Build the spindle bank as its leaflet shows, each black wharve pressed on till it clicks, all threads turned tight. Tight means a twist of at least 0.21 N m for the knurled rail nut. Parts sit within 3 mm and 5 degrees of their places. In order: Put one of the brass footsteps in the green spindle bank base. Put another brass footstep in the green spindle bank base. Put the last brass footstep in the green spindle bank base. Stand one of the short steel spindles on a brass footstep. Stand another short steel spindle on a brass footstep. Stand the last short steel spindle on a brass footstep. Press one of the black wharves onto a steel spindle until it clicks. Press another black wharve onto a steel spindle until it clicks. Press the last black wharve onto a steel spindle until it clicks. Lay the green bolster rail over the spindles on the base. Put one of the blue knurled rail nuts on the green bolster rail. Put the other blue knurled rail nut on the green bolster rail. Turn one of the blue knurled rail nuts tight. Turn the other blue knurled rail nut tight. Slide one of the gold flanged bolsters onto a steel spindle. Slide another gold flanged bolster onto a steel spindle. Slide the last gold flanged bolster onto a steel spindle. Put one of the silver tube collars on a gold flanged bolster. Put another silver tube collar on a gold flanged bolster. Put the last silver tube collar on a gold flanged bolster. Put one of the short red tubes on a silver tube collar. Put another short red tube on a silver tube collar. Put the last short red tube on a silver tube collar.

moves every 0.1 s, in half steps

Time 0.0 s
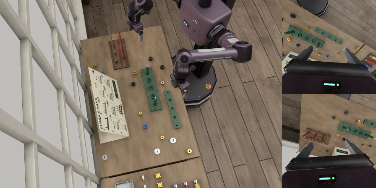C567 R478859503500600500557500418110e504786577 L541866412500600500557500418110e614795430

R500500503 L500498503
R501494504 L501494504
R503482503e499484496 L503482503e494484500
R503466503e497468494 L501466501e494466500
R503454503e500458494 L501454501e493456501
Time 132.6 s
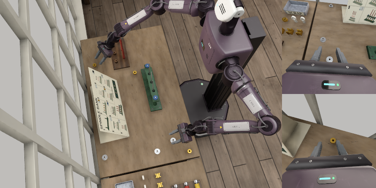C567 R409923492443571458441500581048e515841543 L532914350431570485478500598048e643823344

B512500500
B522500500
B526500500
B522500500
hold
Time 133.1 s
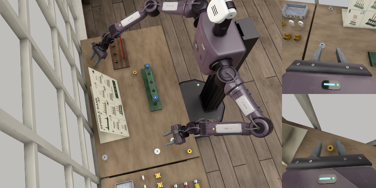C567 R398924489443571459441500581048e505841540 L521915347431571485479500598048e633823342

R511488506
hold
hold
hold
hold
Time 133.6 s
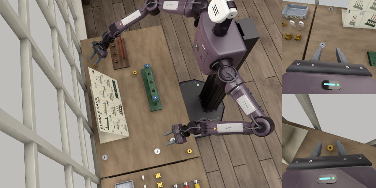C567 R400922490443571458441500581048e505841541 L523914348430570485478500598048e633823342

hold
hold
hold
hold
R506518503
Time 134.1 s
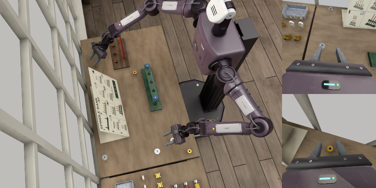C567 R399922490443571458441500581048e505841541 L522914348431570485479500598048e633823342

R504542504
R504550501
R504542501499500501460
R506528503499500501460
R504514504500500500460
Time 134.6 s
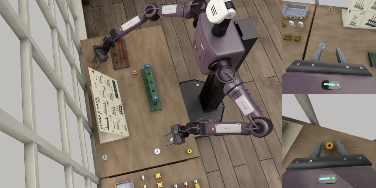C567 R400933490443571458441500581048e505848536 L522914348431570485479500598048e633823342

R501504501
hold
R503498503500500500466
R504498501
hold
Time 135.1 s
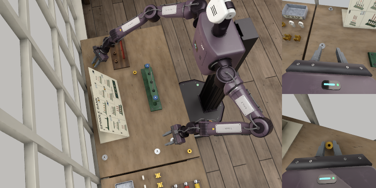C567 R400934490443571458441500581026e505848535 L522914348431570485479500598048e633823342

hold
L501498501
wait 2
R508474500500502500500
R518448499500506500500
R537432495500508500500
R560430489500510500500
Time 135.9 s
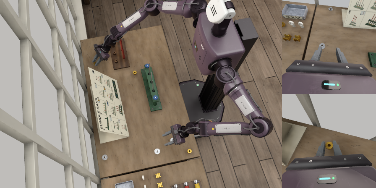C567 R404926489442571461444500583025e507842546 L522914348431570485479500598048e633823342

R571428487499512501500
R574428484499512501500
R575430483500510500500
R575432483500510497500
R575432483499512499500
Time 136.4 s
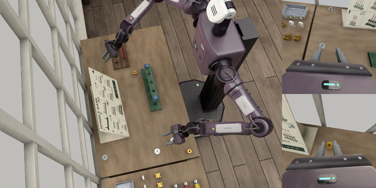C567 R421909486437571467453499588025e514833563 L522914348431570485479500598048e633823342

R575432483500512500500
R577432484500510500500
R577432484500510500500
R575432483500512500500e500474503
R575432483499512499500e494470494
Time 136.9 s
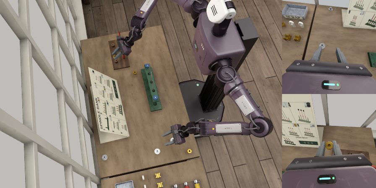C567 R444888481434570474464500593025e518827569 L522914348431570485479500598048e633823342

R574430484500512497500 Le494500497
R574430484501512499500
R572430483500512500500
R571434484500512500500e469450454
R561440488501512499500e474436456 Le499502496
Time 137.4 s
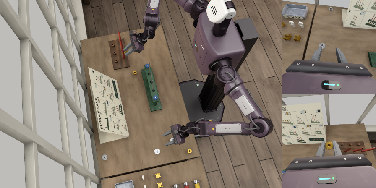C567 R464869476431570481474500596025e514816563 L522914348431570485479500598048e633823342

R548454492501510499500e482438462
R531472495e492450472
R518484499500504497500e497466483
Re500482492
R504498501
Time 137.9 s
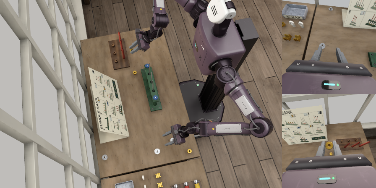C567 R471862475431571485479500598025e512805557 L522914348431570485479500598048e633823342

hold
hold
hold
B494504500
B482510500
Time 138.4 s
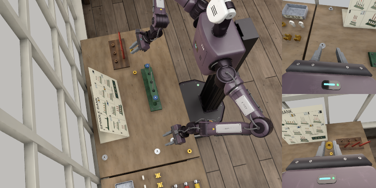C567 R472863474432571485479500598025e513804556 L523914347431571485479500598048e634823342

B469518500
R516490499500500503500 B459524500
B452527500
B451528499
B455526499
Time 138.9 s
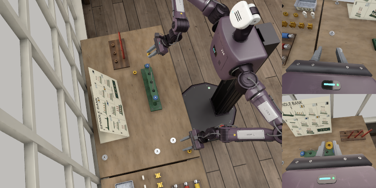C567 R501861466430570485479500598025e537804549 L551914339430570485479500598048e659823334

B464521500
B475514500
B488507500
hold
hold
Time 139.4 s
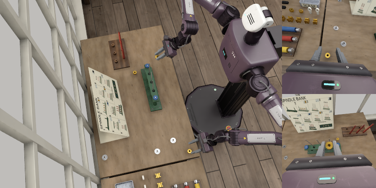C567 R509862463431571485479500598025e551805545 L560914336430570485479500598048e671823330

hold
hold
hold
hold
hold
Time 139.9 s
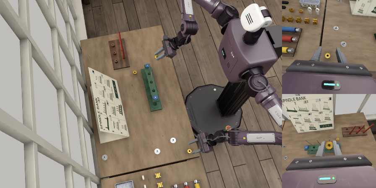C567 R510862463431571485479500598025e550804545 L560914336430570485479500598048e671823330

hold
hold
R501514501e500496500 L501508501500496500500
R504526501e500492497 L504518501500492500500
R504526501e500492497 L504528501500488500500e459496481
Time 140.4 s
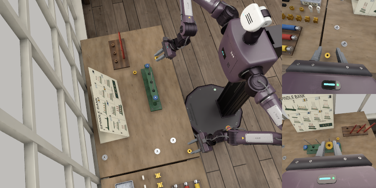C567 R509866463431571485479500598025e550803545 L560917336431570482475500597048e669823329

R503518503e501494499 L503536500500484500500e445496475
R501512501e501492499 L503542500500482500500e438504477
R501506501e501490499 L503542500500482500500e439512481
Re501488499 L501532501500486500500
L503522503499490499500
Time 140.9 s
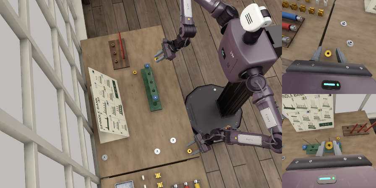C567 R509868463431571485479500598025e551801544 L560928335435571473461500592048e655824324

R504500504 L503512503500494500500
Re501496499
hold
L501498501
hold
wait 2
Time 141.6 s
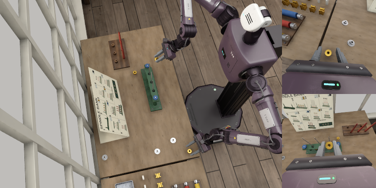C567 R509869463431571485479500598025e551800544 L560929335435571471459500591048e652825323

hold
L503498503
L501498504
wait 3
R489500500e503490500 L503514500497498500500
R473500495e503484497 L503528500497498500460
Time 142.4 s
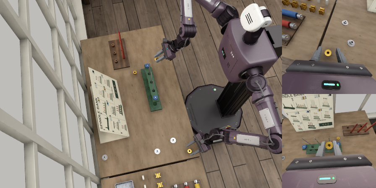C567 R508869463431571485479500598025e551799544 L561930335436571471459500591048e651826323

R463500494e499492493 L501528501500500500460
R462500492e496502496 L501518501500500500460
R470502495e494508497
R479500498e496506499
R489498500e497502497 L503498503500500500460
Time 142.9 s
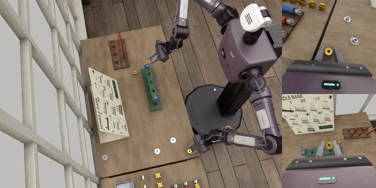C567 R499869461431571485479500598025e550799542 L560935335436571470458501591027e647828322

R496500501
R500504500 L501498501
R501510501
R501516501
R503524503
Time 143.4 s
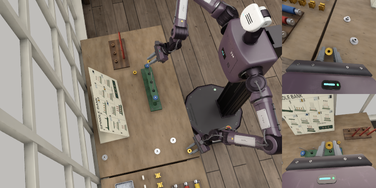C567 R498872460431571485479500598025e550800542 L561935335436571470458500591026e647828322

R503544503
R501564501
R500574503
R501574504e489532494
R503574503e490530493
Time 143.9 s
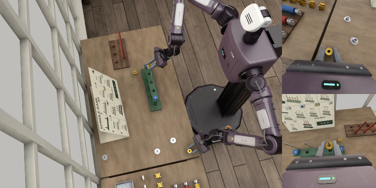C567 R498887460431571485479500598025e546808540 L561935335436571470458501591026e647828322

R503572503e490530490
R503568503
R501560501
R503546503
R503530503
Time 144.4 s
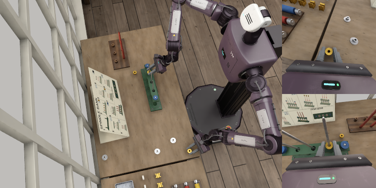C567 R498906460431571485479500598025e544816537 L561935335436571470458500591026e647828322

R504516501
R500512503
R500506503
R503502503
R503500503
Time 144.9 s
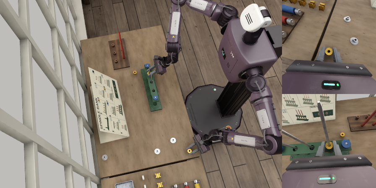C567 R498910460431571485479500598025e544817537 L561935335436571470458501591026e647828322

hold
hold
R503502503500498500520 L496478516500502500500
L485456531500506500500
L472444555500508500500
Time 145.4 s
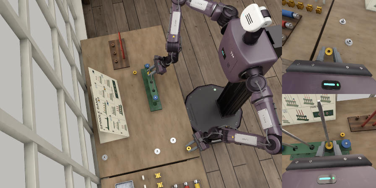C567 R498910460431570484478500598026e544817537 L558929339435571472461500592026e649827323

L461440574500510500500
L455440586500512500500
L454440587500512500500
L454442587501512499500
R506496503 L454444587500512497500
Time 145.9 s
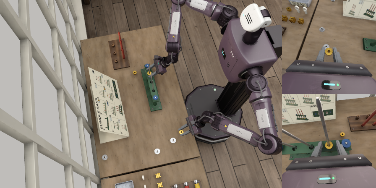C567 R498910461431571485478500598045e544817537 L545913362433572480471500596026e642828322

R527492507 L452444586500510497500
R547488513500498500500 L452444586500510497500
R546488522500488497500e522496546 L456444584500510497500
R534488532500476497500e547498580 L459444584500510497500
R514482537501468496500e568504596 L461444589500508497500
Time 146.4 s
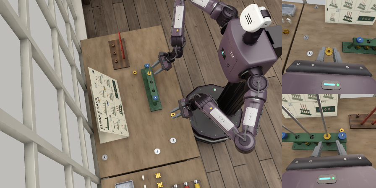C567 R507907466435572477466500594045e550816548 L532898386433573487481500598026e613829325

R492472541501466496504e574510593 L461444589499506496500
R473458541501464496500e574512579 L464444589500504497500e376464571
R460448536501464496500e564504557 L468444587500504497500e389436578
R454444531501464499500 L471442587e404410591
R450444523500464500500 L473442587500500500500e422400598
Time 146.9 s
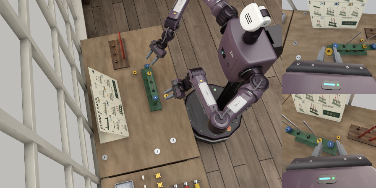C567 R499896475446574460440500580045e568818567 L523884408434574490485500599026e582815345

R450458518500464500500 L476442587500498503500e441398608
R452476514499464501500 L478444586500496506500e459400613
R457500508497464503500 L482454570500494506500e479414602
R462516504497466503500 L488464554499494504500e493434582
R466534497497466503500 L493476532500496503500e499458557
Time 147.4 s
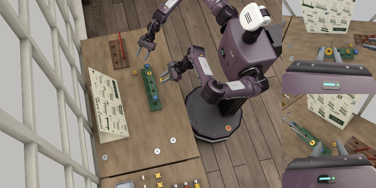C567 R486893479462573443417500555049e566816566 L517871429432572486481501598026e572790373

R468552493497464503500 L497486517500496503500e500474537
R470570490496464501500 L500490508e501482524
R473584487497466500500 L500494506e503486517
R478590486499468501500 Le504488513
R480590486499472501500 L503498500501500501500
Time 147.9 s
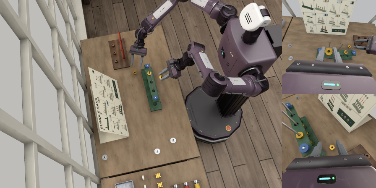C567 R476915476485571431402501522049e552823551 L516869432431571485479501598026e573784379

R486578489500478500500 Le503494506
R492558489501484501500
R496538493501490501500
R499524496500494500500
R500512497
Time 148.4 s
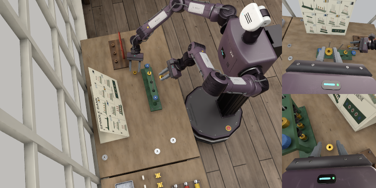C567 R474929474494571429400501510049e545833538 L516869432431571485479500598026e574783380

R501504499
hold
R503498497501500501500
hold
hold
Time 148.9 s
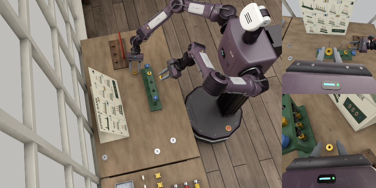C567 R474929474493571430400500510049e545834538 L516869432431571485479500598026e574783380

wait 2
L503498497
R503496497 L504498496
R504496496
hold
L503498497
hold
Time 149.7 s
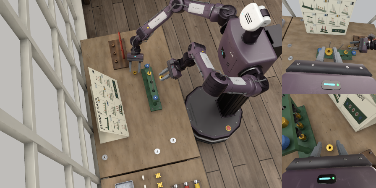C567 R474929473493571430400500510049e545834538 L516869432431571485479500598026e574783379

R503504500 L497498497
R503518500 L482500496e504490510
R503526500499500501460 L466500494e505488514
R504522501499500501460 L458500494e500500508
R504512501500500500460 L460502494
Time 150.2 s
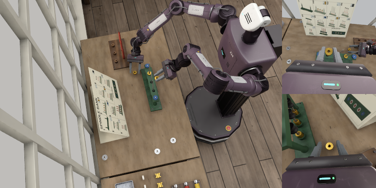C567 R474934474493570429400500510049e545837536 L508869431431571485479500598026e575781381

L469502494
R503498497 L480500494499500501500
R504498499500500500463 L492498497
R503498500 L499500499
L501504499
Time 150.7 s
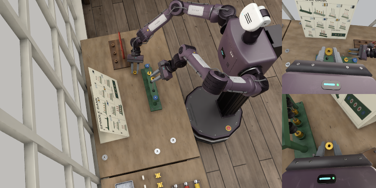C567 R474935474493570429400500510026e545838536 L503870430431570484479501598026e574783381

L501510499
L503518497
L504532499
L506554497
L507568496
